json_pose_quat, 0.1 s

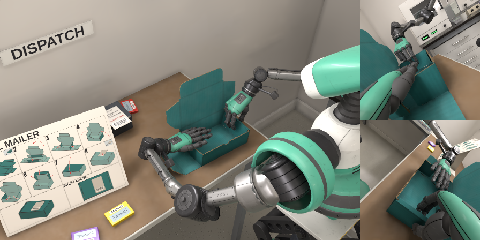R 445 -111 48, 0 0 -100, 10 100 0, 16, tips 15 34 124, 24 66 125, 6 65 125, -10 41 67, -22 39 60. L 466 98 3, -17 -46 -87, 4 88 -47, 27, tips 49 -106 74, 27 -142 99, 4 -154 102, -18 -145 97, -40 -123 85. Base. Camera -246 799 1137, 54 -48 -69, -65 -76 1
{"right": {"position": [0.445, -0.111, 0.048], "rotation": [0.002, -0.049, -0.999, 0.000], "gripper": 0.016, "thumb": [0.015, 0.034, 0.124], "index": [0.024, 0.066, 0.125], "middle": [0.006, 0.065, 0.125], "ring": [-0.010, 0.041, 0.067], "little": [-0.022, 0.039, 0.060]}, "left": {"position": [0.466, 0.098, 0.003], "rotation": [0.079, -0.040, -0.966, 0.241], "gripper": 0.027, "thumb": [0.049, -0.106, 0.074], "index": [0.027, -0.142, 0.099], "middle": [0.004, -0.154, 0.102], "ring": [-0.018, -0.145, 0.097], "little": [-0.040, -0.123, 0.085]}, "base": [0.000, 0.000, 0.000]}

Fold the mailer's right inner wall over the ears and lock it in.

{"right": {"position": [0.446, -0.110, 0.048], "rotation": [0.003, -0.048, -0.999, 0.000], "gripper": 0.000, "thumb": [0.020, 0.071, 0.105], "index": [0.021, 0.046, 0.118], "middle": [0.005, 0.045, 0.116], "ring": [-0.010, 0.041, 0.064], "little": [-0.021, 0.039, 0.058]}, "left": {"position": [0.463, 0.098, -0.008], "rotation": [0.088, -0.038, -0.966, 0.240], "gripper": 0.028, "thumb": [0.051, -0.105, 0.075], "index": [0.027, -0.144, 0.096], "little": [-0.040, -0.123, 0.086]}}
